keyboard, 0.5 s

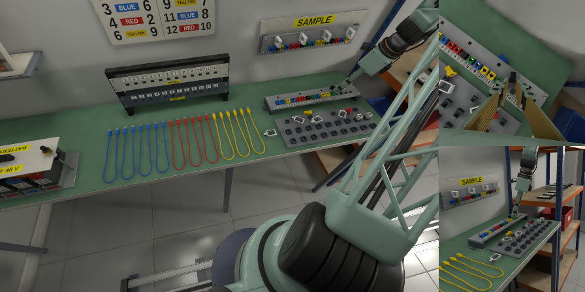R 605 660 777, -20 95 22, 75 0 66, 20. Base. Camera 1579, 0 84 55, 100 0 0

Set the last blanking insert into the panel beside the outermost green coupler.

> a1 r24 s1 k4 q6 l10 x8
